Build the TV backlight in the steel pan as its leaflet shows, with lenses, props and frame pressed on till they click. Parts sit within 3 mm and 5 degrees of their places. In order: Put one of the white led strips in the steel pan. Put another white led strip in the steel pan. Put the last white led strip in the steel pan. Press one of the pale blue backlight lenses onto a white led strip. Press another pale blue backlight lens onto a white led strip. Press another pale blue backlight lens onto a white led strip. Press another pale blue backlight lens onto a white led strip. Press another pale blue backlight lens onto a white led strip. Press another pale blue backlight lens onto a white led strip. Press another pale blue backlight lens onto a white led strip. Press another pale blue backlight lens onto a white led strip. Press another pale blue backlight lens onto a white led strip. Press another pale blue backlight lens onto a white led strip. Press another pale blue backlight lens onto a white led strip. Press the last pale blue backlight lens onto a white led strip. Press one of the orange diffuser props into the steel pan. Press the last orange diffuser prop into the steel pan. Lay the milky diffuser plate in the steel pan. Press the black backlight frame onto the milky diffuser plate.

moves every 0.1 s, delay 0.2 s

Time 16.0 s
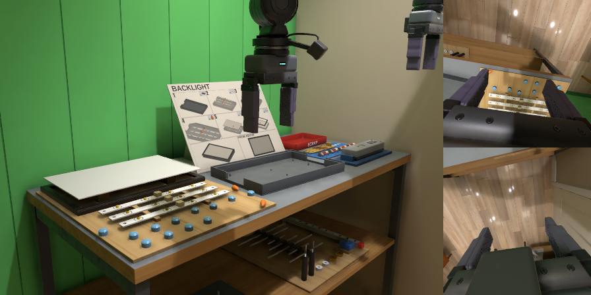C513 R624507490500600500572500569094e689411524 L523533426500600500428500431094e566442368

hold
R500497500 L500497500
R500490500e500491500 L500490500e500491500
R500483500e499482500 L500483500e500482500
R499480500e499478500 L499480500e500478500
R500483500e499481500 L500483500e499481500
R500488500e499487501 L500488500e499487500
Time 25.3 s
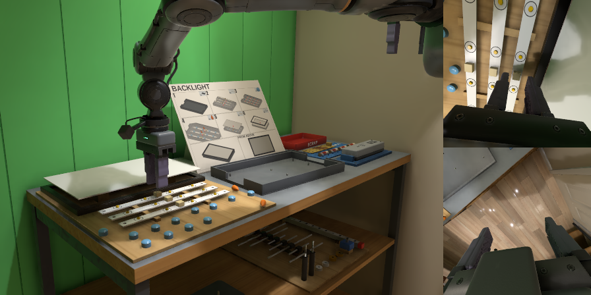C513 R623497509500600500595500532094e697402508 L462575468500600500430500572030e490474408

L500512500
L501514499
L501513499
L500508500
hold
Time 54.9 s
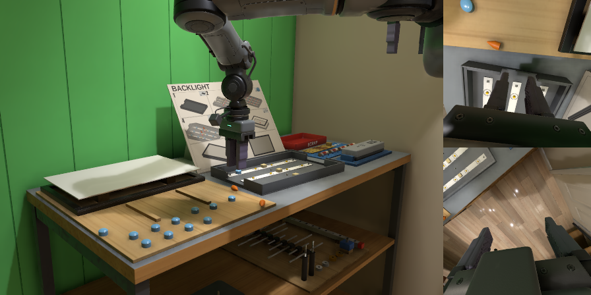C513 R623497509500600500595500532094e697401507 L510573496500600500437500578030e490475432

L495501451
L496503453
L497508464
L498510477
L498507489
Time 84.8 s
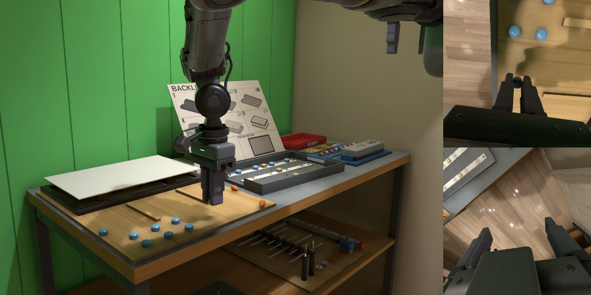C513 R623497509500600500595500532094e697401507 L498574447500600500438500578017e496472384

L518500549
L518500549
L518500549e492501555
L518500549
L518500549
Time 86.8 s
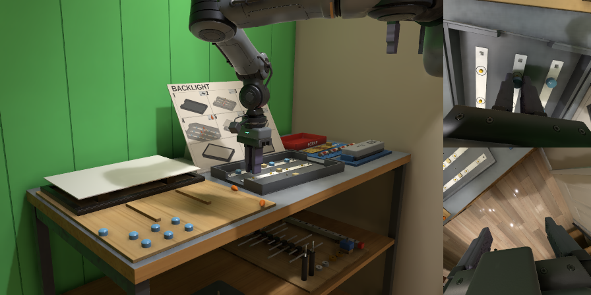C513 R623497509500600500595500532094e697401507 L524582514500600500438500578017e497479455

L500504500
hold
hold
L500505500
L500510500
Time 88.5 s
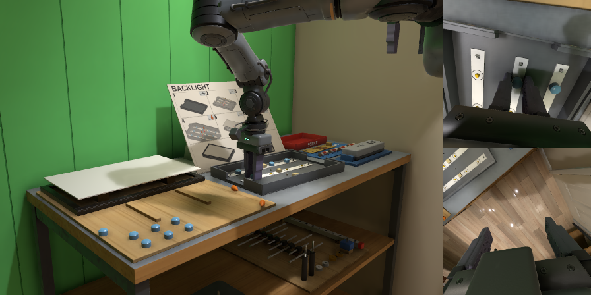C513 R623497509500600500595500532094e697401507 L524585514500600500437500578024e497481455

L499488498
L496477494500500500506
L487474479
L479479463
L474488454
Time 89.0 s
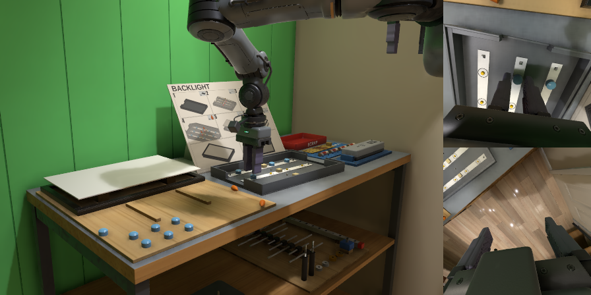C513 R623497509500600500595500532094e697401507 L521577510500600500437500578028e494477449

L473496452e489493449
L473500452
L473500452
L472500451
L472501451
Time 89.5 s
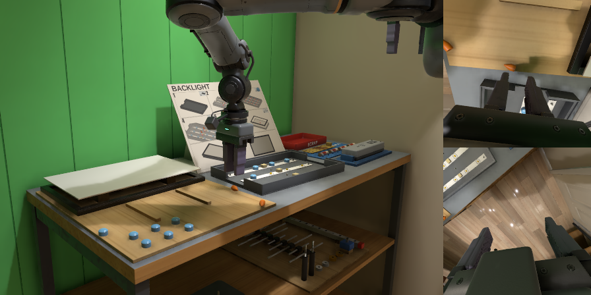C513 R623497509500600500595500532094e697401507 L506573484500600500437500578030e489474419

L473501451
L473500452
L472500452
L472500451
L473501452e518500461
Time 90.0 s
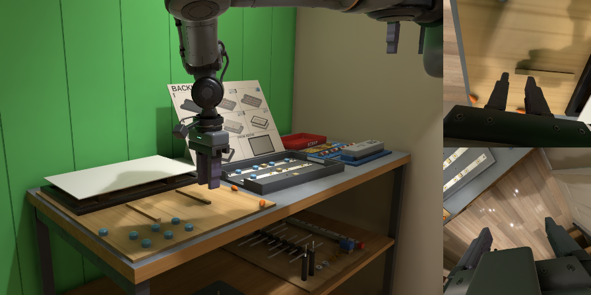C513 R623497509500600500595500532094e697401507 L490573457500600500437500578030e494473391

L474503455
L479508464
L486511475
L493507488
hold
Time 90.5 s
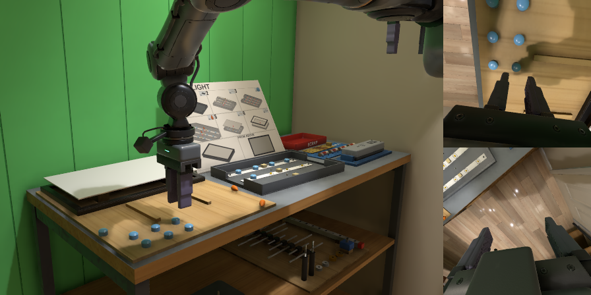C513 R623497509500600500595500532094e697401507 L478576436500600500437500578030e501472375

hold
hold
hold
L500507501
L500514501
L500517500
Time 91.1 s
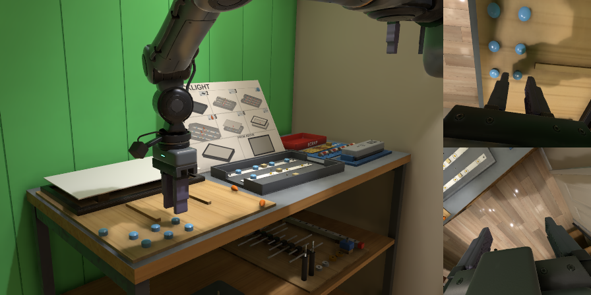C513 R623497509500600500595500532094e697401507 L477578435500600500437500578030e501472375

L500515500
L500509500
L500503500
hold
L500500500500500500470
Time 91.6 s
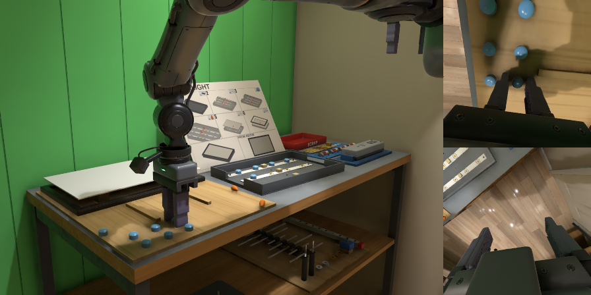C513 R623497509500600500595500532094e697401507 L477584435500600500437500578030e499472378

hold
hold
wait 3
L500498501
L501488502
L504478506e505501492
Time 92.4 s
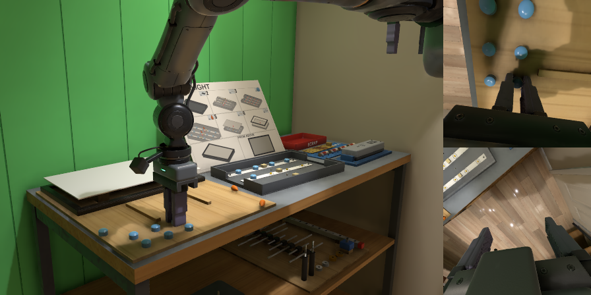C513 R623497509500600500595500532094e697401507 L477584435500600500437500578017e499472378

L512477518e500503500
L521480533
L527488542
L528496544
L529500544
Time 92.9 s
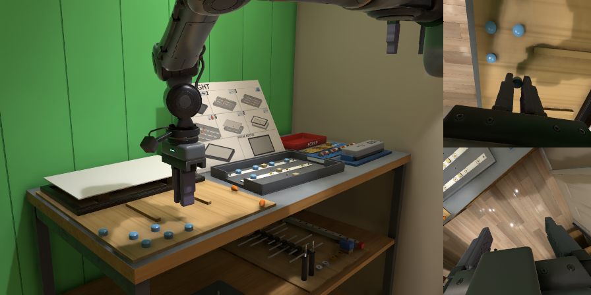C513 R623497509500600500595500532094e697401507 L484574445500600500437500578017e497473383

L530500544
L529500544
L529500544
L529500545
L529500544
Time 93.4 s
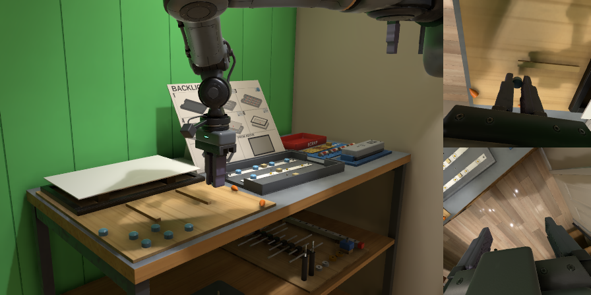C513 R623497509500600500595500532094e697401507 L500574470500600500437500578017e490474407

L528500544e499499551
L528500544e503498552
L528499545e507499553
L529500544
L529500544
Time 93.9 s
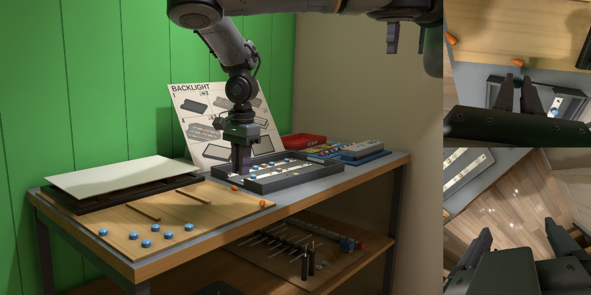C513 R623497509500600500595500532094e697401507 L517573494500600500437500578017e491474436

L529500544
L529502544
L527505541
L520510530
L512514518
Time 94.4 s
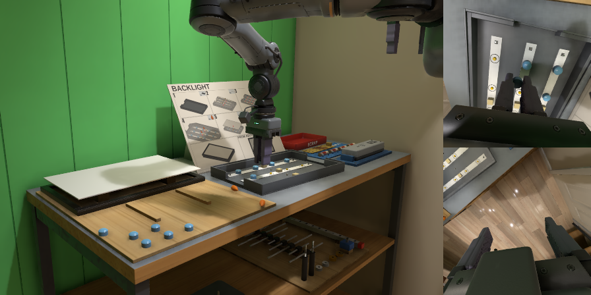C513 R623497509500600500595500532094e697401507 L533574518500600500437500578017e501476463

L505510508
hold
hold
hold
L499506500
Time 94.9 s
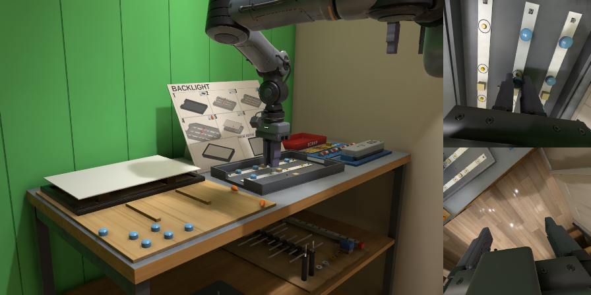C513 R623497509500600500595500532094e697401507 L538579525500600500437500578017e505479468

L499511500
L500512499
L500510499
L500508500
L500505500
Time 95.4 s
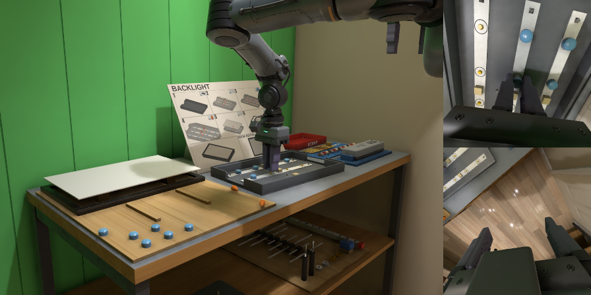C513 R623497509500600500595500532094e697401507 L538583525500600500437500578017e505482468

Le501498502
hold
L500500500
hold
L500501500
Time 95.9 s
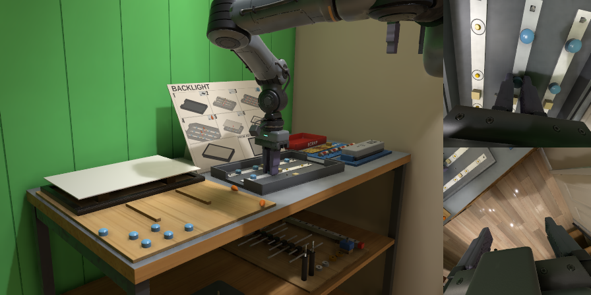C513 R623497509500600500595500532094e697401507 L538585525500600500437500578017e506481469

L500505500
L500510500
L500510500
hold
hold
L500505500
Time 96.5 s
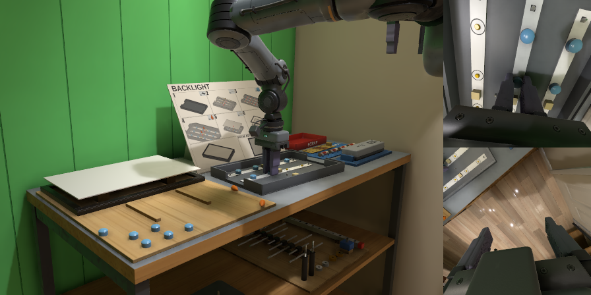C513 R623497509500600500595500532094e697401507 L538585525500600500437500578017e506482469

L500501500500500500510
L500500500500500500507
hold
hold
L500498500
L499488498
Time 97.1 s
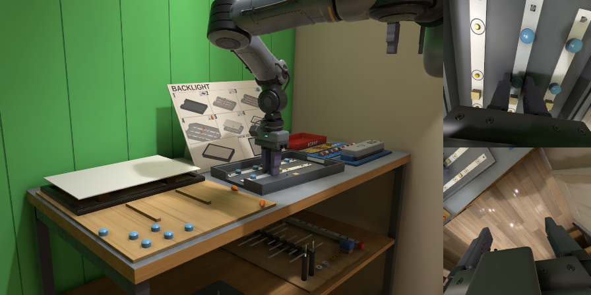C513 R623497509500600500595500532094e697401507 L538585525500600500437500578027e506482469

L497478494500500500506
L489475480
L481478465
L477487456500500500500
L476495453e479492452
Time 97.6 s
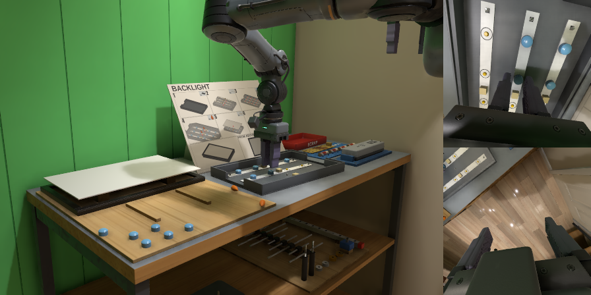C513 R623497509500600500595500532094e697401507 L534576519500600500437500578030e499477459

L476500452
L475501452
L475501453
L475500452
L475500452
